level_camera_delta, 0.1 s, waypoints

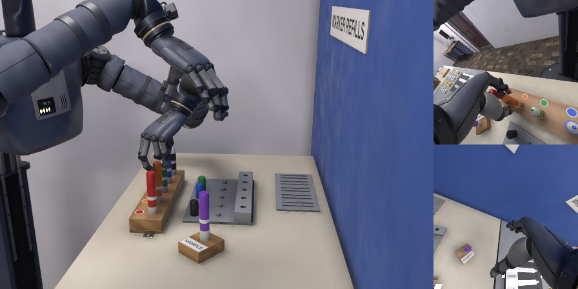R -45 194 820, 0 100 0, 92 0 -39, 96, tips 15 -12 123, 21 106 124, 4 106 125, -13 107 122, -28 104 102. L -146 384 1041, -3 100 1, 75 2 66, 25, tips 14 -27 125, 24 -67 126, 7 -67 125, -10 -42 56, -22 -42 51. Base. Camera 517, 0 31 95, 100 1 0

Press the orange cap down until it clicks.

R500500500 L500500500500500500504t500502500i500497500m500498500r500502507l500501503 B500500500
